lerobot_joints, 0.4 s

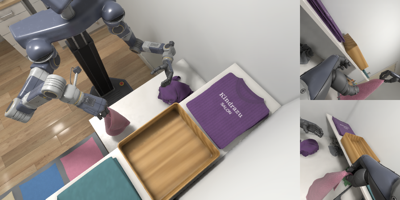R joints 40 100 -51 88 90 -88 12, 511 -112 509, 7 5 -100, 76 64 9, 0, tips 15 39 124, 22 50 126, 3 48 126, -12 47 122, -28 49 109. L joints 74 25 -47 100 107 -68 30, 477 223 395, 9 -99 14, -100 -9 0, 69, tips 15 -5 125, 21 -89 125, 4 -89 125, -13 -90 122, -28 -92 108. Torso joints 619. Base. Camera 848 -98 1286, -30 22 -93, 59 81 0
{"right_j1.pos": 39.8, "right_j2.pos": 100.2, "right_j3.pos": -50.6, "right_j4.pos": 87.7, "right_j5.pos": 90.4, "right_j6.pos": -88.0, "right_j7.pos": 11.9, "right_grip.pos": 0, "right_thumb_x.pos": 15.0, "right_thumb_y.pos": 39.0, "right_thumb_z.pos": 124.2, "right_index_x.pos": 21.7, "right_index_y.pos": 50.5, "right_index_z.pos": 125.7, "right_middle_x.pos": 3.0, "right_middle_y.pos": 48.2, "right_middle_z.pos": 125.8, "right_ring_x.pos": -12.3, "right_ring_y.pos": 47.0, "right_ring_z.pos": 121.8, "right_little_x.pos": -27.8, "right_little_y.pos": 49.3, "right_little_z.pos": 109.3, "left_j1.pos": 74.4, "left_j2.pos": 25.4, "left_j3.pos": -46.8, "left_j4.pos": 99.7, "left_j5.pos": 106.8, "left_j6.pos": -67.9, "left_j7.pos": 30.4, "left_grip.pos": 72, "left_thumb_x.pos": 15.1, "left_thumb_y.pos": -4.8, "left_thumb_z.pos": 124.6, "left_index_x.pos": 21.2, "left_index_y.pos": -88.8, "left_index_z.pos": 125.4, "left_middle_x.pos": 4.1, "left_middle_y.pos": -88.9, "left_middle_z.pos": 125.4, "left_ring_x.pos": -12.9, "left_ring_y.pos": -90.1, "left_ring_z.pos": 121.6, "left_little_x.pos": -27.5, "left_little_y.pos": -91.7, "left_little_z.pos": 108.0, "t1.pos": 618.9, "forward.pos": 0.0, "left.pos": 0.0, "turn_left.pos": 0.0}

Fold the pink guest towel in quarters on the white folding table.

{"right_j1.pos": 40.0, "right_j2.pos": 99.4, "right_j3.pos": -51.1, "right_j4.pos": 88.5, "right_j5.pos": 89.9, "right_j6.pos": -87.5, "right_j7.pos": 12.1, "right_grip.pos": 0, "right_thumb_x.pos": 21.4, "right_thumb_y.pos": 82.0, "right_thumb_z.pos": 98.0, "right_index_x.pos": 17.7, "right_index_y.pos": 24.1, "right_index_z.pos": 111.8, "right_middle_x.pos": 5.8, "right_middle_y.pos": 33.9, "right_middle_z.pos": 117.2, "right_ring_x.pos": -12.3, "right_ring_y.pos": 46.9, "right_ring_z.pos": 121.8, "right_little_x.pos": -27.7, "right_little_y.pos": 49.6, "right_little_z.pos": 109.3, "left_j1.pos": 74.7, "left_j2.pos": 24.5, "left_j3.pos": -47.2, "left_j4.pos": 99.2, "left_j5.pos": 106.8, "left_j6.pos": -68.2, "left_j7.pos": 29.2, "left_grip.pos": 72, "left_thumb_x.pos": 15.5, "left_thumb_y.pos": -5.2, "left_thumb_z.pos": 124.5, "left_index_x.pos": 21.0, "left_index_y.pos": -88.5, "left_index_z.pos": 125.3, "left_middle_x.pos": 4.3, "left_middle_y.pos": -88.3, "left_middle_z.pos": 125.5, "left_ring_x.pos": -12.9, "left_ring_y.pos": -90.3, "left_ring_z.pos": 121.6, "left_little_x.pos": -27.4, "left_little_y.pos": -91.8, "left_little_z.pos": 108.0, "t1.pos": 662.2, "forward.pos": 0.0, "left.pos": 0.0, "turn_left.pos": 0.0}
